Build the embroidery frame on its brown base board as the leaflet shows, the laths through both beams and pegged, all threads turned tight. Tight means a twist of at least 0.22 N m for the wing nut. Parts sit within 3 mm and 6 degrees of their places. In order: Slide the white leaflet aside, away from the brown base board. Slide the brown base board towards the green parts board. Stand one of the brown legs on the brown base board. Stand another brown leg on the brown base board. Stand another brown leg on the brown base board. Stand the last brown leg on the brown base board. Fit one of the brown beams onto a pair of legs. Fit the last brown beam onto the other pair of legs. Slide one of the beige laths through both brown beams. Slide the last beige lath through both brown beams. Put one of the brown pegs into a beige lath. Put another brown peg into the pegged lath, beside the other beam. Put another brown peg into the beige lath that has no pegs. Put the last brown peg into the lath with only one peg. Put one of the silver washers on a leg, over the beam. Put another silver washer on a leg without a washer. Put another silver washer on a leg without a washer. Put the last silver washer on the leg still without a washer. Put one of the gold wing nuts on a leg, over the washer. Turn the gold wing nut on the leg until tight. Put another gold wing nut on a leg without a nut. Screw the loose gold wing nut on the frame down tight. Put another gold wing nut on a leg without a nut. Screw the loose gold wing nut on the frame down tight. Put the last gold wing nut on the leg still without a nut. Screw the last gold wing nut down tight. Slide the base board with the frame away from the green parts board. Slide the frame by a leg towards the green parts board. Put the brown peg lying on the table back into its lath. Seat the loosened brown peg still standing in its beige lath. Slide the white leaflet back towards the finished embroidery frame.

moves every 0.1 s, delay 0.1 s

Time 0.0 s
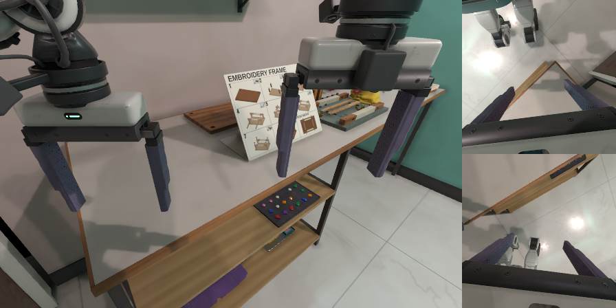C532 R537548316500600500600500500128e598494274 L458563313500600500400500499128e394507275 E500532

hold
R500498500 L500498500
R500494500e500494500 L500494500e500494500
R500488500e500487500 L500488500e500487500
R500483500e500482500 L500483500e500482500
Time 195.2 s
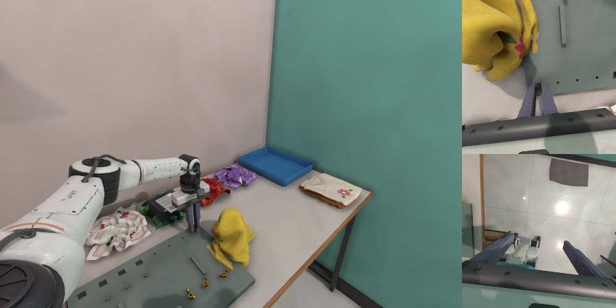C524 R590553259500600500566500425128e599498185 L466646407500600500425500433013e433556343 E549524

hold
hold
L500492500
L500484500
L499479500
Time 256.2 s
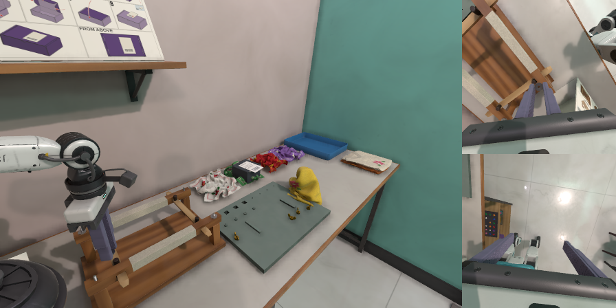C524 R590551259500600500566500425128e599497186 L428607345500600500520500402021e385522286 E549524

B478500501
hold
hold
hold
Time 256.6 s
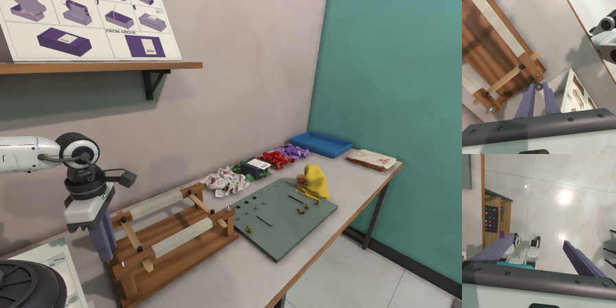C524 R590551259501600500566500425128e599497186 L428607345500600500520500402021e385522286 E549524

hold
hold
hold
hold
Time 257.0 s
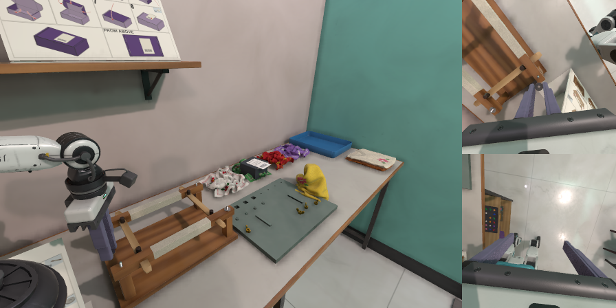C524 R590551259500600500566500425128e599497186 L428607345499600500520500402021e385522286 E549524

L502503501
L503505501
L503506501
L503505501500501500500
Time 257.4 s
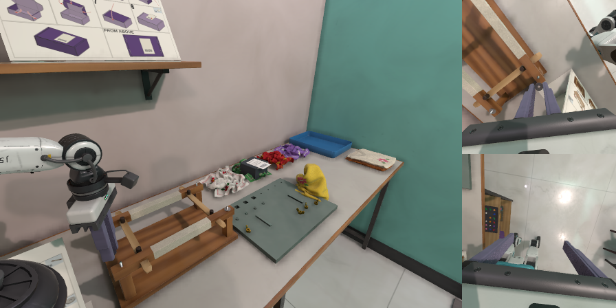C524 R590551259500600500566500425128e599497185 L429608345499600500520500402021e385522287 E549524

hold
hold
hold
L503504500
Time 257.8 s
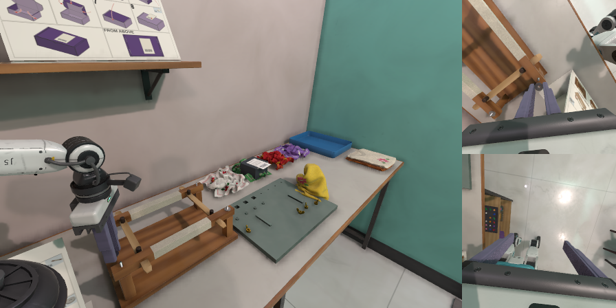C524 R590551259500600500566500425128e599497185 L429610346499600500519500402021e385523288 E549524

L505508501
L506510501
L505509500
L503507500
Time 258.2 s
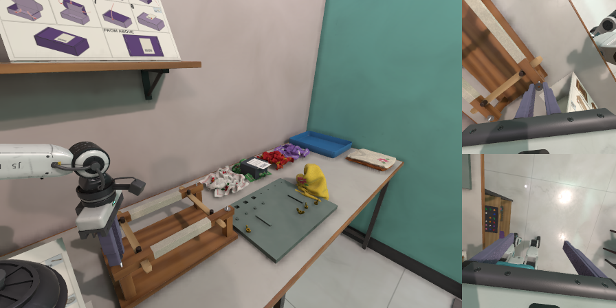C524 R590551259500600500566500425128e599497185 L431613346499600500519500402021e386523290 E549524

L501505500
hold
L500501500
hold
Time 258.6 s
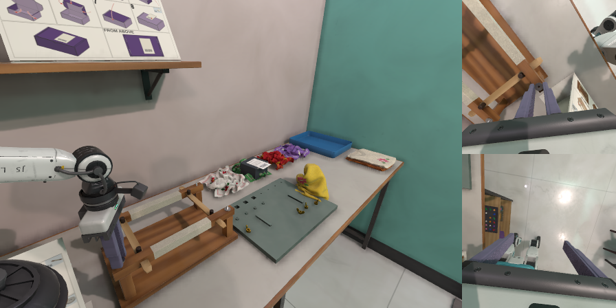C524 R590551259500600500566500425128e599497185 L432615346499600500519500402021e386523292 E549524

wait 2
L500501500
L500503500
L500505500
L500506500
L500506500
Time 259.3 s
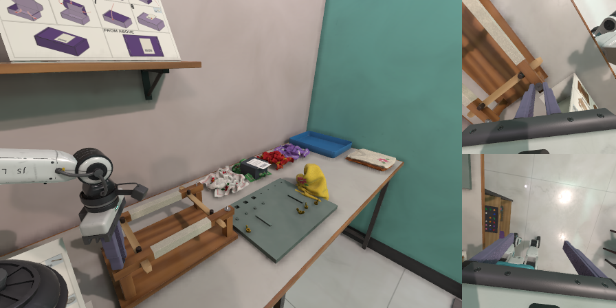C524 R590551259500600500566500425128e599497185 L432617346499600500519500402021e386524293 E549524

L500506500
L500505500
L500505500
hold
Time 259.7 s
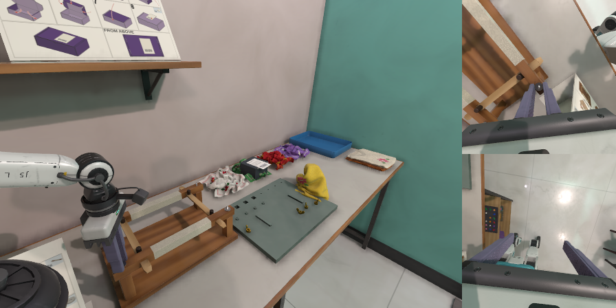C524 R590551259500600500566500425128e599497185 L432619346500600500519500402021e386524293 E549524

hold
hold
L500501500500500500512
hold
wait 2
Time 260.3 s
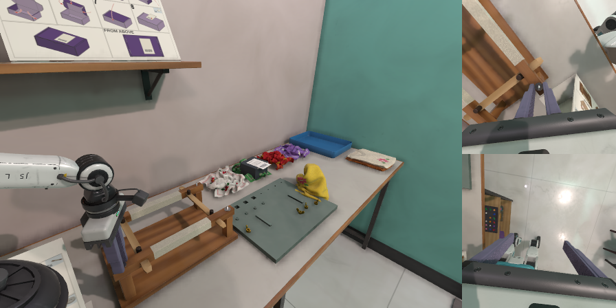C524 R590551259500600500566500425128e599497186 L432619346500600500519500402033e386524293 E549524

hold
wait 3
L500494500500500500503
L500486500
L500476500e498500492
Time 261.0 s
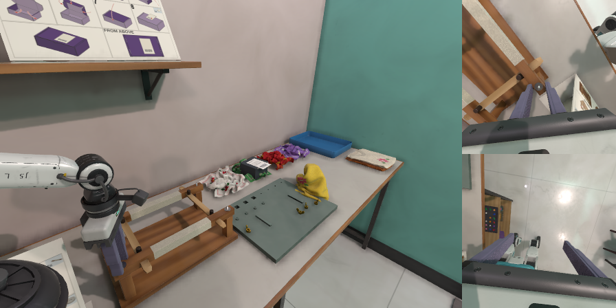C524 R590551259500600500566500425128e599497185 L432617346500600500519500402033e386523292 E549524

L501469500
L501474500
L500483500
L499492500
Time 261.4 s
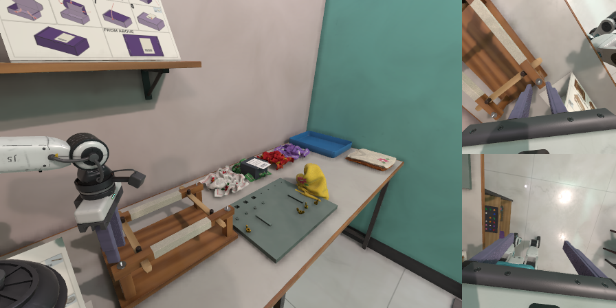C524 R590551259500600500566500425128e599497186 L432607346500600500519500402036e386522289 E549524

hold
L500500500
hold
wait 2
B503500500
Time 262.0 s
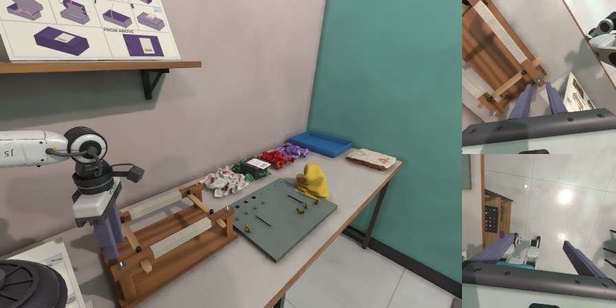C524 R590551259500600500566500425128e599497185 L432605346500600500519500402036e386522289 E549524

B508500500
B516500500
B525500499
B533500499
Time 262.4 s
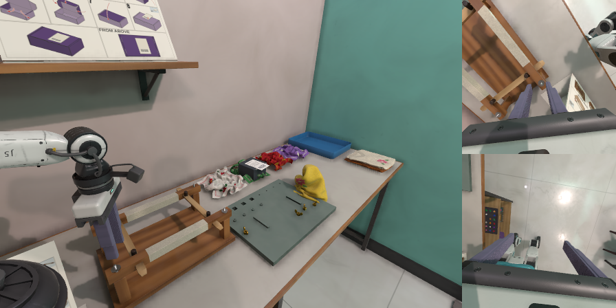C524 R590551259500600500566500425128e598497185 L432605346500600500519500402036e385522288 E549524

B540500499
B547500499
B553500499
B558500499
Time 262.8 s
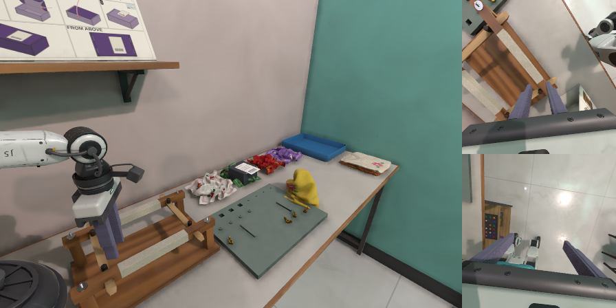C524 R590551259500600500566500425128e599497186 L432605346500600500519500402036e386522289 E549524

B562500499
B565500499
B567500498
B568500498
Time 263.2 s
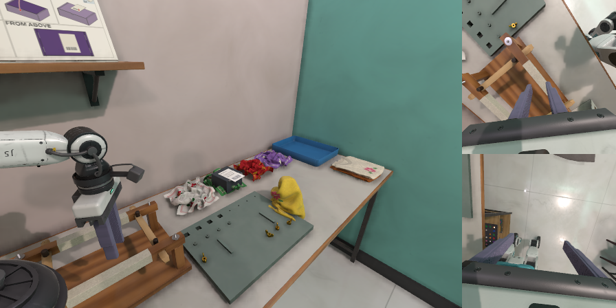C524 R590551259500600500566500425128e599497185 L432605346500600500519500402036e386522289 E549524

B569500499
B568500499
B565500498
B561500498
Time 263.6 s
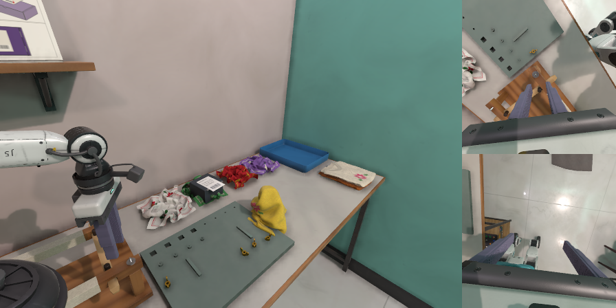C524 R590551259500600500566500425128e596497183 L432605346499600500519500402036e383522286 E549524

B557500499
B553500499
B547499499
B540499499
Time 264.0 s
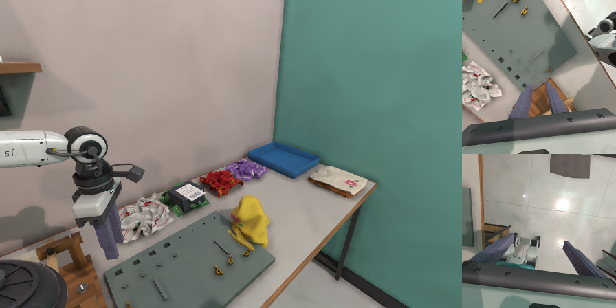C524 R590551259500600500566500425128e597497184 L432605346499600500519500402036e383522287 E549524

B533500499
B525501500
B517500500
B508500500
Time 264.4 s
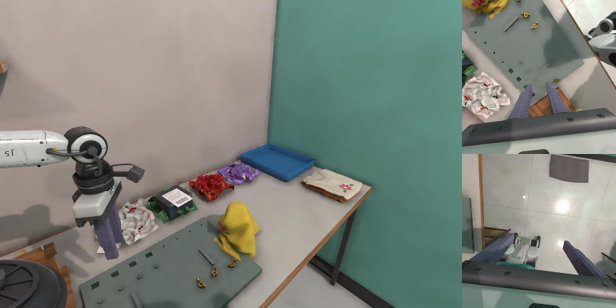C524 R590551259500600500566500425128e599497185 L432605346499600500519500402036e385522288 E549524

hold
hold
hold
hold
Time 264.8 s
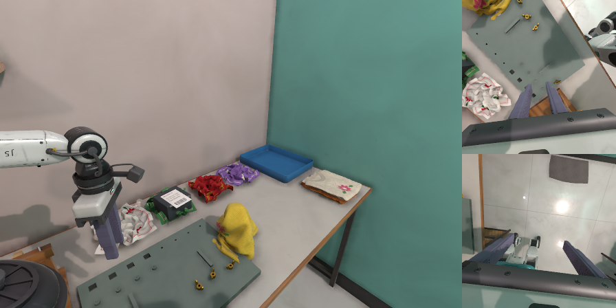C524 R590551259500600500566500425128e599497186 L432605346500600500519500402036e386522289 E549524

hold
hold
L501500501500501500500
L507501504500507500500
L514502508500514500500
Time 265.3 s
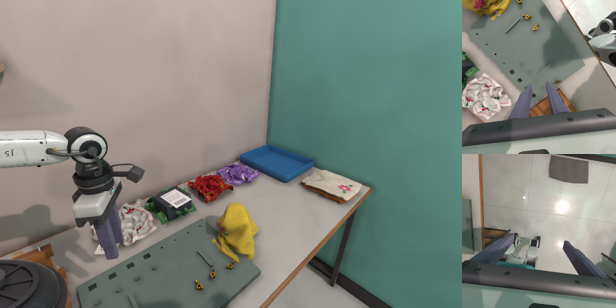C524 R590551259500600500566500425128e599497186 L432605346500600500518500402036e386522289 E549524

L522507514500523500500
L529514518500531500500
L533517521500535500500
L534518521500536500500
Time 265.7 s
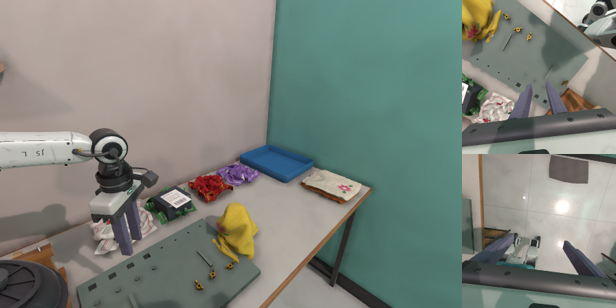C524 R590551259500600500566500425128e599497185 L443609353500600500478500403036e390527305 E549524

L535520521500536500500
L535520521500535500500
L534520521501535500500
L533520521501536499500
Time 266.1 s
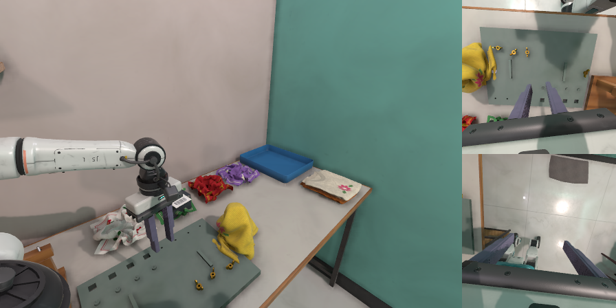C524 R590551259500600500566500425128e599497185 L459618362499600499430499429036e400537322 E549524

L534520521500536499500
L534520521500536500500
L534520521501536500500
L534520520501535500500
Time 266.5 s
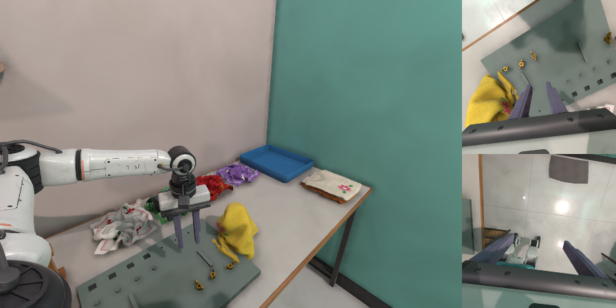C524 R590551259500600500566500425128e599497185 L474627371499600499403499477036e413548334 E549524

L531518519501532500500
L526515517501528499500e526513513
L518510512501520499500
L511505507501511500500
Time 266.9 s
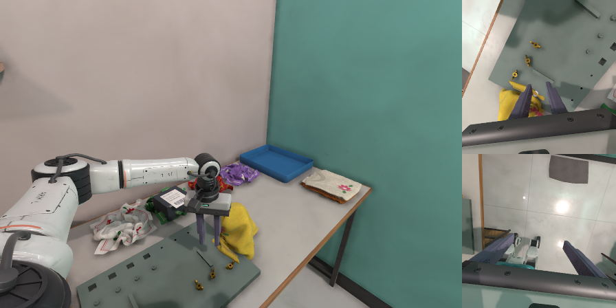C524 R590551259500600500566500425128e599497185 L486634379500600499403500523036e425555340 E549524

L504503502501505500500
L501501501
L499500500500500500500
hold
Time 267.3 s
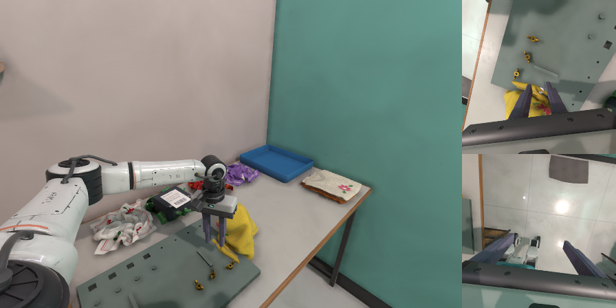C524 R590551259500600500566500425128e599497185 L488636380500600500404500530036e426556341 E549524

L500501500
L500507501
L500515500
L500521500
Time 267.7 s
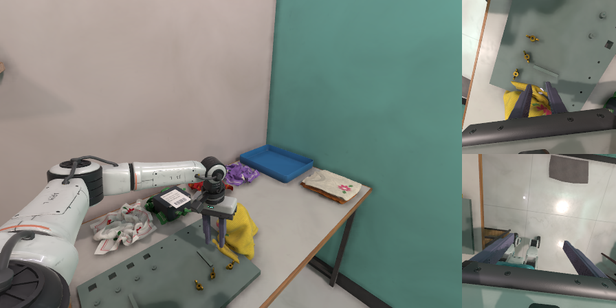C524 R590551259500600500566500425128e599497186 L488638381499600500404500529036e426556341 E549524

L500523501
L501519502
L502511505
L503505508
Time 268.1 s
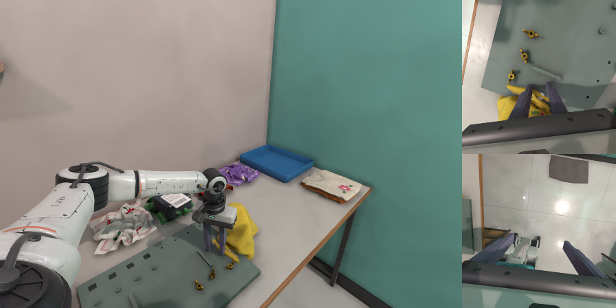C524 R590551259500600500566500425128e599497185 L489646381499600500404500530036e428559341 E549524

L503502510
L503500511
L503500510
L503500508
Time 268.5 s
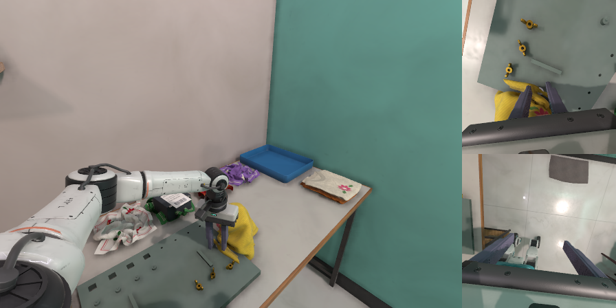C524 R590551259500600500566500425128e599497185 L490647386499600500404500529036e432561342 E549524

L503501506
L501501504
hold
hold
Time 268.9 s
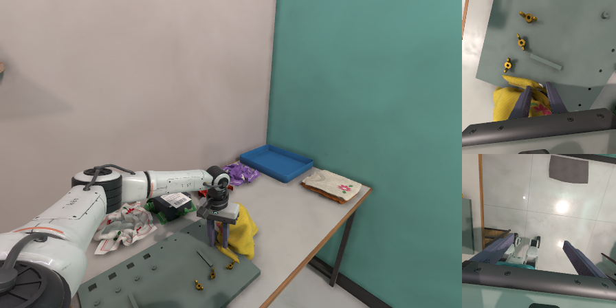C524 R590551259500600500566500425128e599497185 L491648388500600500404500530036e434562343 E549524

L500500500500499500464
hold
hold
hold
hold
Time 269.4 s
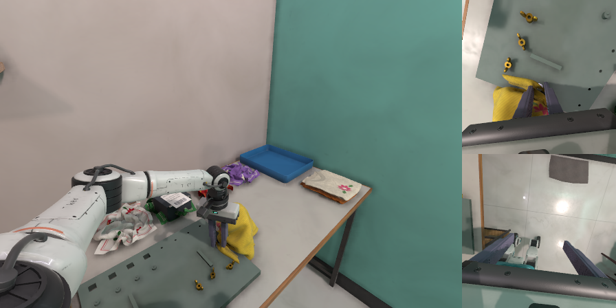C524 R590551259500600500566500425128e599497185 L490648388500600500404500529021e434561343 E549524

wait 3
L499499497
L498498493
L496498489
L495498487
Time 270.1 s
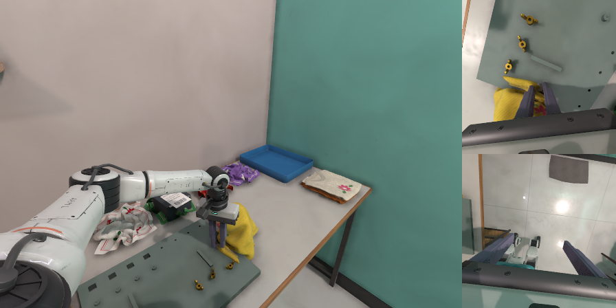C524 R590551259500600500566500425128e599497185 L490647386500600500404500529021e431560342 E549524

L496495487
L497493490
L498495494
hold
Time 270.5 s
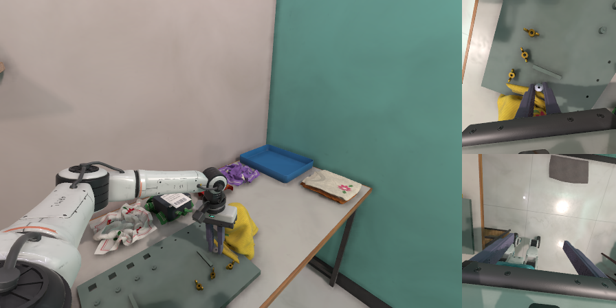C524 R590551259500600500566500425128e599497186 L488645381500600500404499529021e428559341 E549524

L500500500
hold
L500498500
L499492500
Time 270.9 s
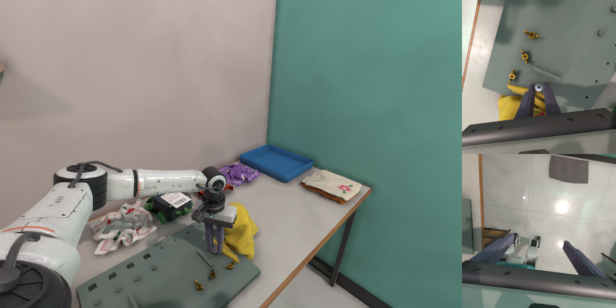C524 R590551259500600500566500425128e599497185 L488645381500600500404500529021e428559341 E549524

L495483499500499500500
L483474497500494500500
L471468495500489500500
L460471493500485500500
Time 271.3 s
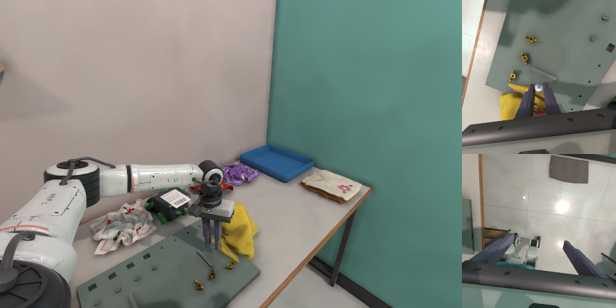C524 R590551259500600500566500425128e599497185 L485638380500600500403499525021e423555339 E549524

L454478491499483500500
L452484491499482500500
L452488491499482500500
L452491491499482500500
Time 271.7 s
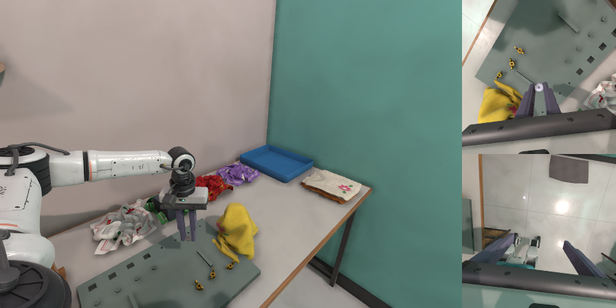C524 R590551259500600500566500425128e599497185 L463626376500600500400500496021e405541327 E549524

L451491491500482500500e476478472
L451491491500482500500e478481471
L452491491499482500500e481481471
L452492492499482500500e484483472
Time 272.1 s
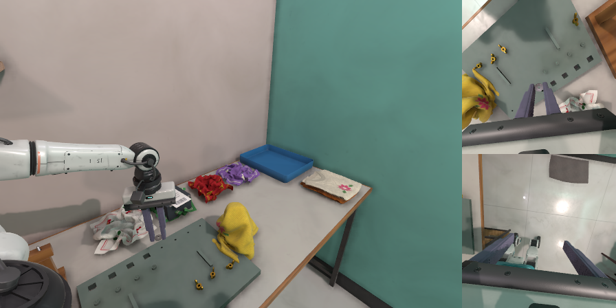C524 R590551259500600500566500425128e599497185 L444623372500600500404500472021e397533318 E549524

L451492492500482501500e486485472
L451491491500483501500
L451491491500483501500
L452491491500482500500
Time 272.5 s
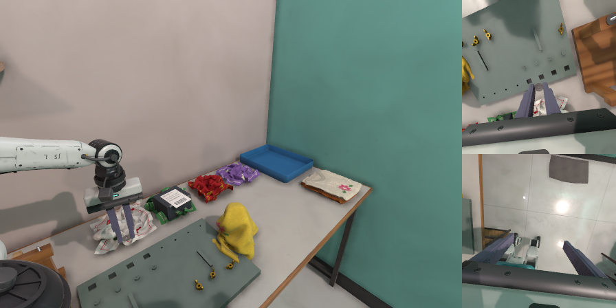C524 R590551259500600500566500425128e599497186 L419618368500600500417500444021e390525302 E549524

L452491492500482500500
L451492491499482501500
L451492491499482501500e494499482
L452491491500482500500e494501483
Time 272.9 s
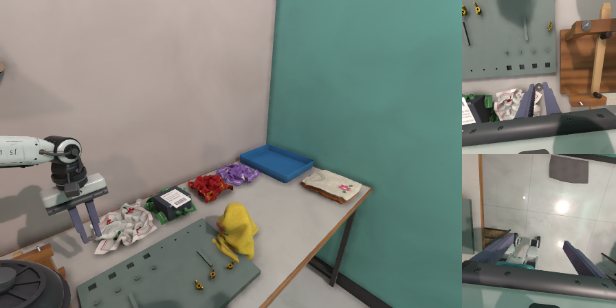C524 R590551259500600500566500425128e599497185 L398615364500600499436499423021e387522293 E549524

L452491491500482500500
L452492492500483501500
L456492493500484501500
L466494494500487501500
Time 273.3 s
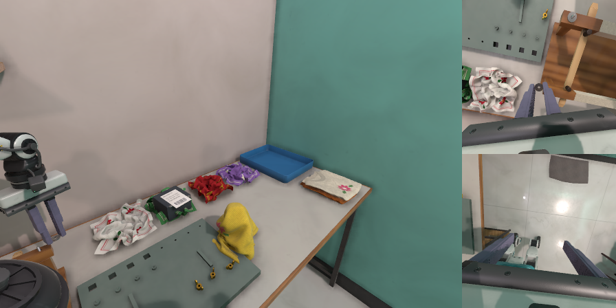C524 R590551259500600500566500425128e599497185 L376611360500600500459500409021e386522289 E549524

L478496496500492501500
L489498498500496501500
hold
hold
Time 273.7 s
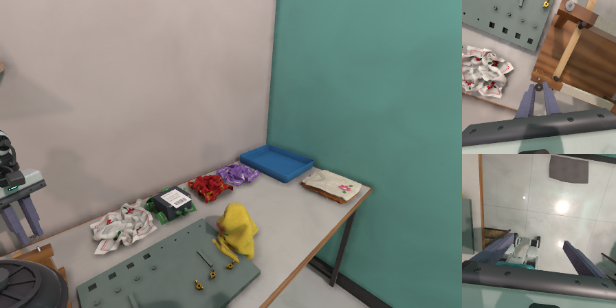C524 R590551259500600500566500425128e599497185 L368609359499600500469500405021e386522288 E549524

hold
L503504499
L505508498500500499500
L506510498
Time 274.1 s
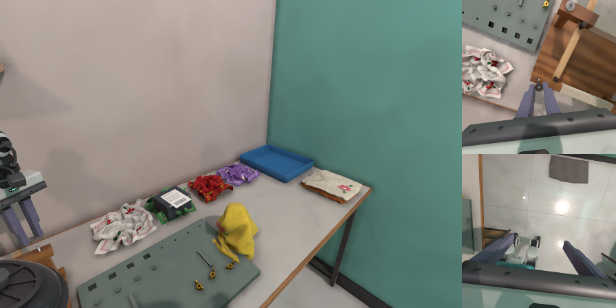C524 R590551259500600500566500425128e599497185 L369611358499600500469499405021e386522288 E549524

L505509498
L503507499
L502505499
L501503500
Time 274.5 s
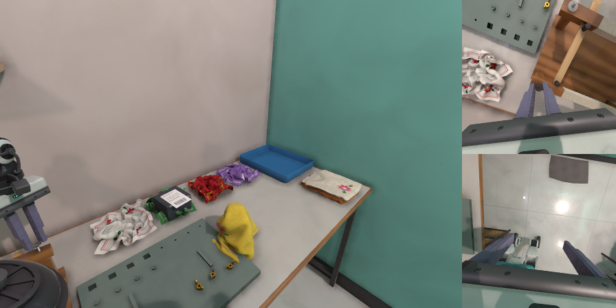C524 R590551259500600500566500425128e599497185 L371614358500600500469500405021e385523288 E549524

L500501500
hold
hold
L500501500
L500503500
